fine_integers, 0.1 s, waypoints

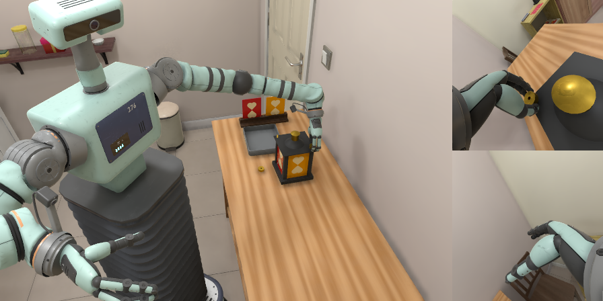R 447 -340 581, 61 74 -27, 77 -63 0, 81, tips 13 -10 103, 18 89 104, 3 90 105. L 465 530 176, -1 0 -100, -59 81 1, 22, tips 13 -22 104, 20 -58 105, 5 -57 105. Base. Camera 709 -501 1008, -41 65 -63, 87 49 -6
44734,-33999,58141,-19493,-9268,-14870,8060,1259,-1034,10330,1784,8897,10428,338,8962,10529,46490,52953,17642,9743,-29778,-42,2239,1280,-2210,10392,1971,-5751,10487,511,-5669,10471,0,0,0

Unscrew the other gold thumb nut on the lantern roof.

44658,-34028,58162,-19486,-9257,-14878,8060,1258,-1031,10331,1785,8896,10429,337,8961,10529,46443,52926,17643,18409,-25355,-131,741,1329,-3166,10146,1908,-5420,10408,507,-5316,10343,-17,11,-1
